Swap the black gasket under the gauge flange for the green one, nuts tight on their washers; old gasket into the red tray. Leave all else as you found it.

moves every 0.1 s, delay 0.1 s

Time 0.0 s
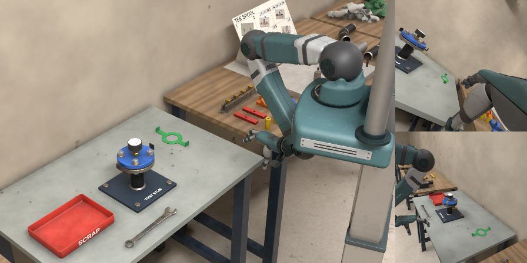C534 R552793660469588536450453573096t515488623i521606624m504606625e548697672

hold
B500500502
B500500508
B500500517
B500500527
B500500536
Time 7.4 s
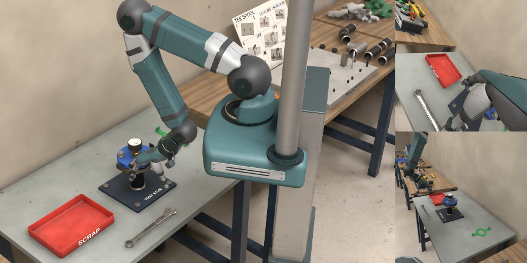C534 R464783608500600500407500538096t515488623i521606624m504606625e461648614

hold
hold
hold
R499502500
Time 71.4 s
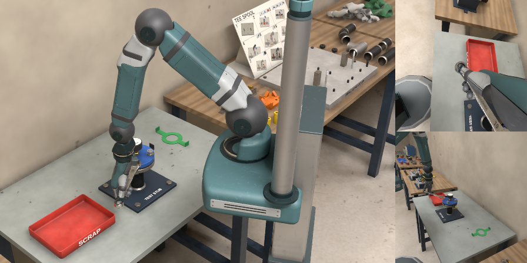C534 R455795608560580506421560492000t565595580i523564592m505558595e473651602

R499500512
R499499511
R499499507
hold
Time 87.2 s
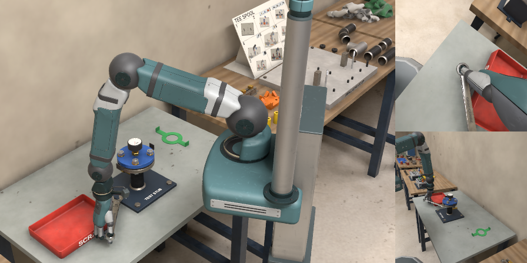C534 R438824604548580537437560451000t564596580i523580605m505584611e455681597

hold
R496500501500494500500
R492500501500487500500t501500500
R489500500500482500500
R488500500500479500500
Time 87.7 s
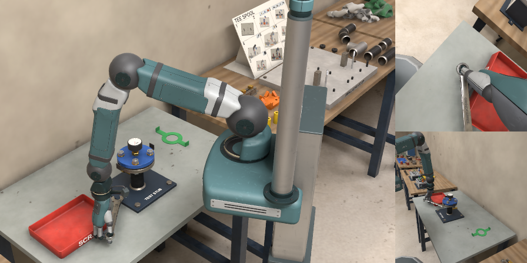C534 R436824605544580541441560446000t564596580i523580605m505584611e455681597

R487499499500478500500t501499500
R487498498500479500500
R488498497500480500500
R490497497500483500500
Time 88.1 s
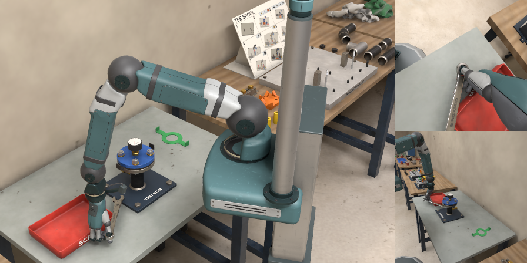C534 R431824605531580552459560431000t564596580i523580605m505584611e454682595

R494494498500490500500
R497490499500496500500
R499489500
R500490500
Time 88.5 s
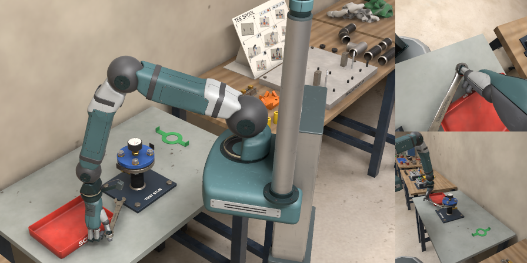C534 R427821604522580556471560426000t565595580i523580605m505584611e454681593

R500494500
hold
R500499500
Rt500501500
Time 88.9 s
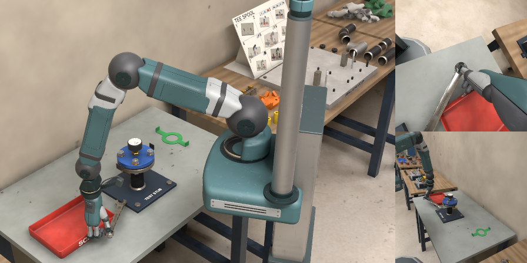C534 R427819604522580556471560426000t565595580i523580605m505584611e455678593

hold
hold
R500509500t497502499
R500516500500501500500t495503499
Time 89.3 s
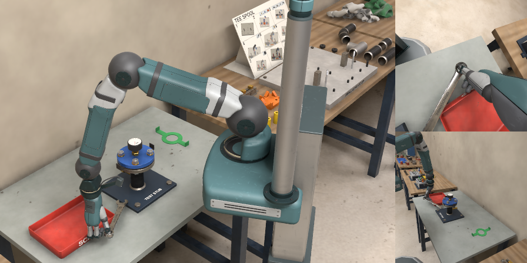C534 R427819604522580556471560426000t565596580i523580605m505584611e455678593

R503514501500504500500t496502499
R504506502500507500500t501499500
R507501502500510500500t504497500
R507500502500510500500
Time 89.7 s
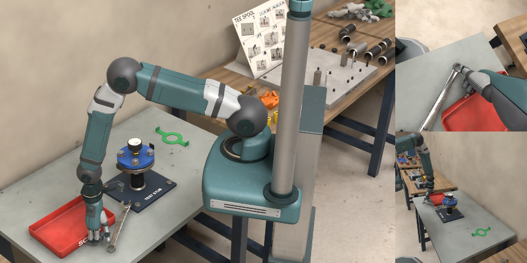C534 R428823604525580555467560427000t561598579i523580605m505584611e454682594

R506500501500510500500
R506500501500510500500t501500500
R506500501500510500500
R506500501500510500500
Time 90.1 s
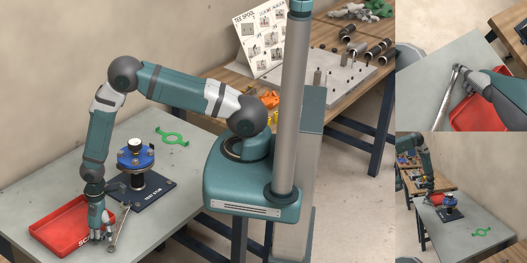C534 R431824605532580551457560433000t565595580i523580605m505584611e454682595

R506500501500510500500
R506500501500510500500
R506499500500509500500
R506499500500508500500
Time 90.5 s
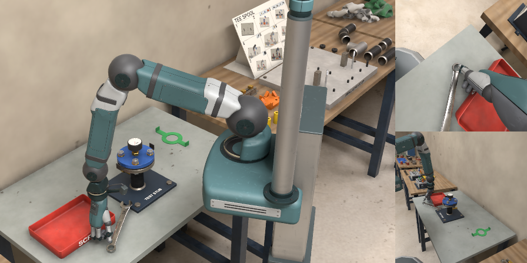C534 R434824605539580546448560439000t565596580i523580605m505584611e455681596

R505499500500508500500
R505500500500508500500
R505500500500507500500
R505499500500507500500
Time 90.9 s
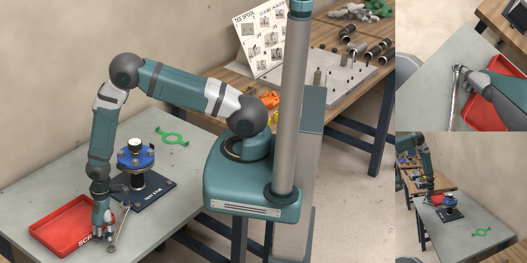C534 R436823605544580541441560446000t565596580i523580605m505584611e455680597

R503493500500506500500
R501487501500504500500
R501483502500502500500
R500481503
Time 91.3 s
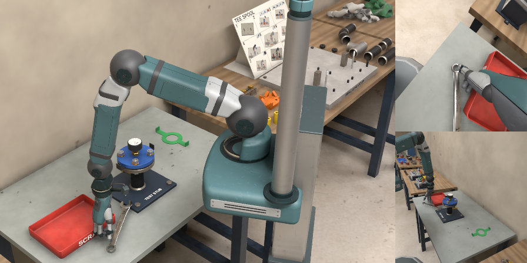C534 R438821604547580537437560451000t565596580i523580605m505584611e456678597

R499479503500501499500
R498479504
R498479505500502500500
R498480506
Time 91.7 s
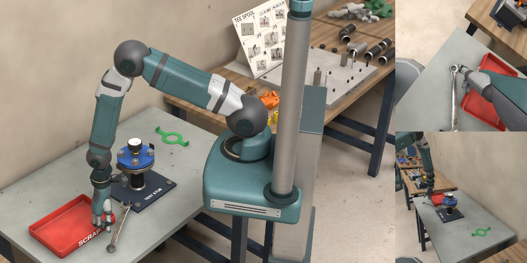C534 R437813606548580536436560452000t565596580i523580605m505584611e459671598

R498481507500502500500
R498484506
R499490504
hold
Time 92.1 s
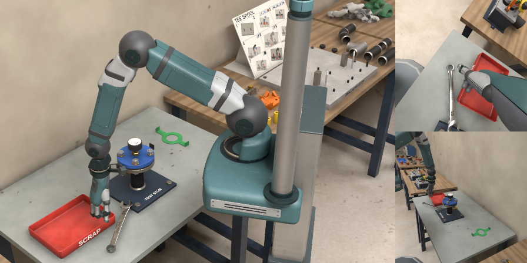C534 R437805608549580535435560453000t565596580i523580605m505584611e463665599

hold
hold
R501506498
R501512496500499500500
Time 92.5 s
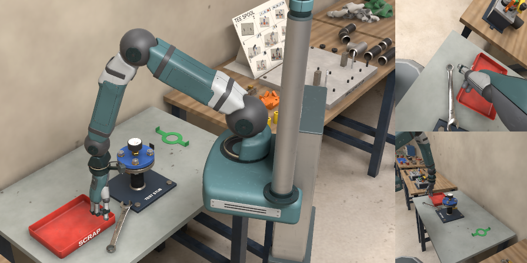C534 R437804609549580535435560453000t565596580i523580605m505584611e463664599

R502516494
R501516494500499500500
R502516495500499500500
R502516496500499500500
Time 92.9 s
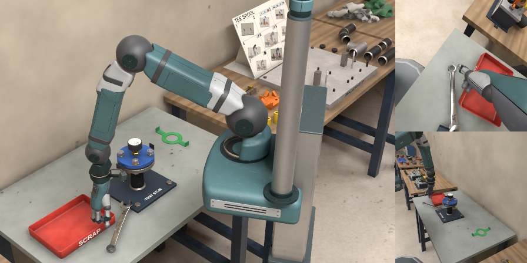C534 R437810606549580536436560453000t565596580i523580605m505584611e460669598

R502517496500499500500
R501517496
R501517497500499500500
R501517498
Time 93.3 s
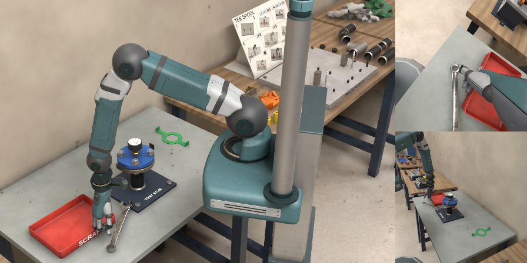C534 R438817605548580536437560452000t565596580i523580605m505584611e458674598

R500517499
R500516499
R500510500
R500503500
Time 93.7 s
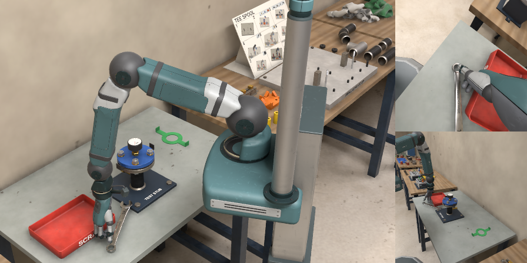C534 R438824604548580536437561451000t565596580i523580605m505584611e455680598

hold
hold
R496500500500493500500
R492500501500487500500
R489500501500482500500
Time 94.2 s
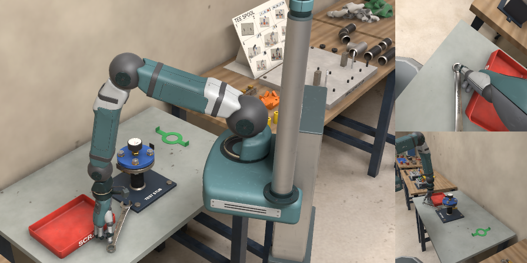C534 R437824604547580538438560449000t565596580i523580605m505584611e455681597

R488499500500480500500
R487499499500478500500
R487498498500479500500
R488498497500480500500
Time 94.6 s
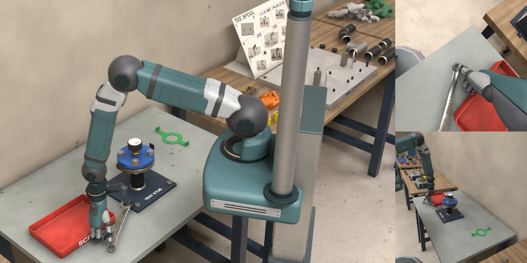C534 R432824605535580549455560435000t565596580i523580605m505584611e454682596

R489497497500483500500
R494494498500489500500
R497491499
R500489500
